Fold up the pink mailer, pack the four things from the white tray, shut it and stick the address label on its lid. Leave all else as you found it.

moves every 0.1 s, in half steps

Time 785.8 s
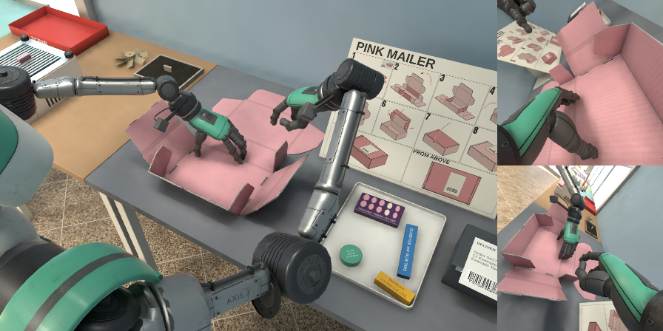C546 R520652419495600505434493575000t533578595i529609621m505540564r490538559l478537554e511645336 L472693443503600501403502525096t515511623i521395624m504394625r487393622l472396602e369627430

L474534477 B516497498
L476534477 B515497499
L478534477 B513497499
L478534479m500496500 B512498499
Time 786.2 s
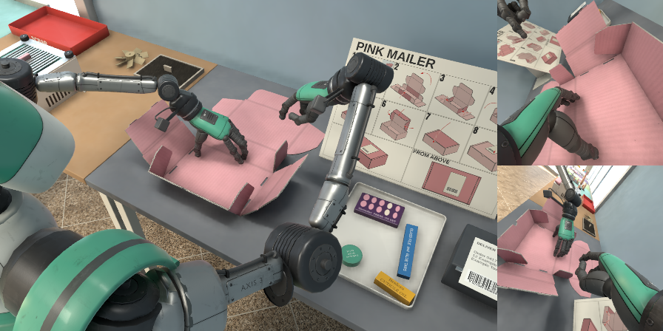C546 R525652424495600505434493575000t533578595i529609621m505540564r490538559l478537554e516645340 L472693444502600501403502525096t516512622i521395624m504390625r487393622l472396602e369626435

L479534482m500498500 B510498499
L482534486m500501500e492500500 B508499499
L487532491e496500499 B505499500
L491532494m501503501e498508500
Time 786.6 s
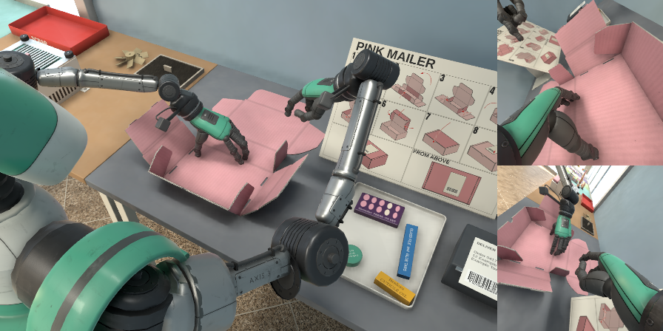C546 R528652426495600505434493575000t533578595i529609621m505540564r490538559l478537554e518645342 L472693444501600501403501525096t516512622i521394624m504389624r487393622l472396602e369624438

Lt499495501m500504502
Lm500505502
Lm501506503
Lm501507503
Lm501508503
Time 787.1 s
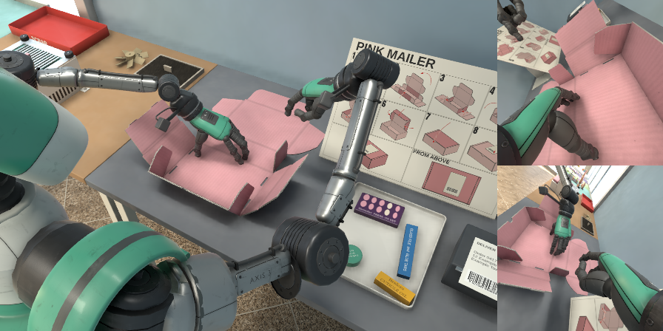C546 R528652426495600506434493575000t533578595i529609621m505540564r490538559l478537554e518645342 L472693443501600501403501525096t515512622i521394624m503388624r487393622l472396602e369624438

Lm501509503
Lm501510502
Lm501511502
Lm501512502
Lm501513503
L502502502500500500500m502514503
Lm502515503
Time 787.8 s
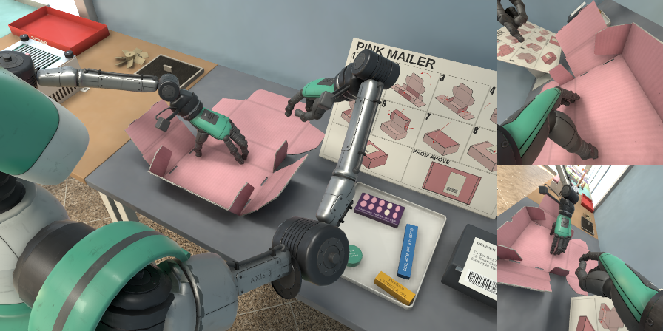C546 R528652426495600505434493575000t533578595i529609621m505540564r490538559l478537554e518646342 L472693443502600501403502525096t515511623i521394624m504392625r487393622l472396602e369624438

hold
Lt500501501
Lt500502500m499505501
Lm499504500
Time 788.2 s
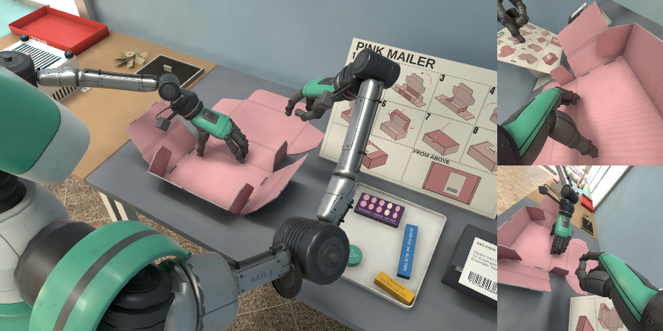C546 R528652426495600505434493575000t533578595i529609621m505540564r490538559l478537554e518645342 L473693444503600501403503525096t515510624i521394624m505400627r487393622l472396602e368624438

Lt500502498m499501500
Rt499499501i499500500 Lt500502499m499500500
Rt499488513i496500501m500501501 Lm499499500
Rt495460529i492498502m501501504r500500502l501500501 Lm499498500
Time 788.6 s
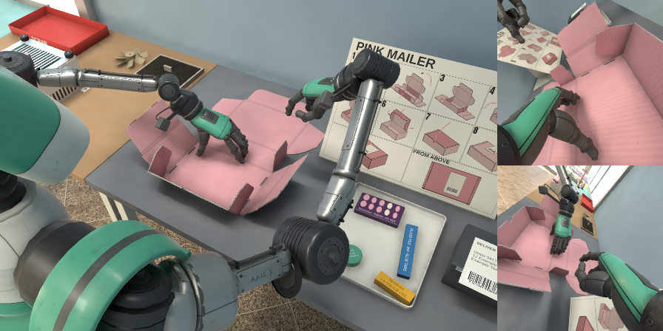C546 R528652426495600505434493575000t532573601i527610622m505540565r490538559l478537554e518645342 L473693444503600501403503525096t515512622i521394624m505399626r487393622l472396602e368624438

Rt489432530i491497502m501502507r500501505l501501502 Lm498497500
Rt485426517i492496502m501501506l501501503 Lm498497500
Rt486445502i493497501m500503507l500502504 Lm498496500
Rt492469496m500502504 Lm499496499
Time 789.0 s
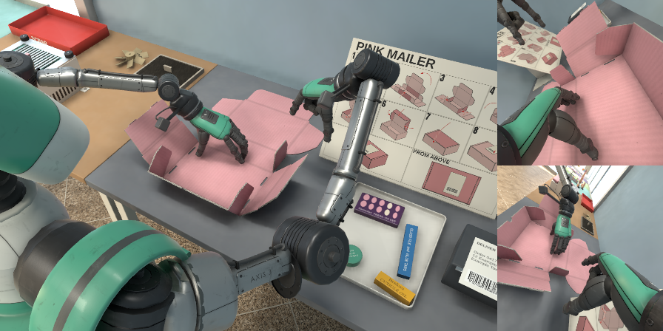C546 R528652426495600505434493575063t517497625i516606624m506543573r490539563l478539558e518645342 L472693444503600501403503525096t515512623i521394624m504397626r487393622l472396602e368624438

Ri498499500r500501501 Lm499495499
Rr500501501l501500501
Rr500501501 Lm500496500
Rr500501501
R500500502t500501501i500492502r500501502 L498500498t500501499
